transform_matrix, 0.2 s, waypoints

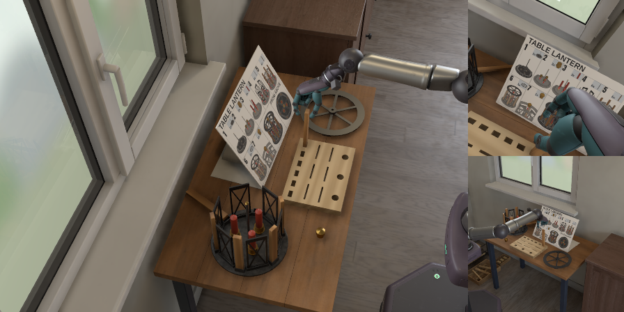R 638 -285 224, 4 26 -96, 100 0 5, 18, tips 15 24 125, 15 70 125, 7 43 74, -10 40 66, -22 39 60. Base. Camera 411 1055 1631, 22 -60 -77, -96 -28 -5
matrix: -0.014 0.999 0.044 0.638 0.965 0.002 0.262 -0.285 0.261 0.046 -0.964 0.224; gripper: 0.018; thumb: 0.015 0.024 0.125; index: 0.015 0.070 0.125; middle: 0.007 0.043 0.074; ring: -0.010 0.040 0.066; little: -0.022 0.039 0.060
base: 0.000 0.000 0.000

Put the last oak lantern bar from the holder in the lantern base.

matrix: 0.046 0.997 0.058 0.638 0.964 -0.059 0.260 -0.323 0.262 0.045 -0.964 0.217; gripper: 0.019; thumb: 0.015 0.024 0.124; little: -0.021 0.039 0.060
base: 0.000 0.001 0.000
